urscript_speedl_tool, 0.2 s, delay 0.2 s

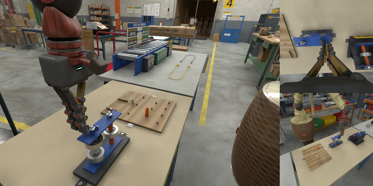R -143 246 304, 0 100 0, -43 0 -90, 0. Base. Camera 396, 1 45 89, 100 -3 0

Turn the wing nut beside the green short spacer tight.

speedl(in_tool([0.043, -0.077, -0.002, 0.00, 0.00, 0.00]), a=5)
rq_move(254)
set_base([0.000, 0.000, 0.00])
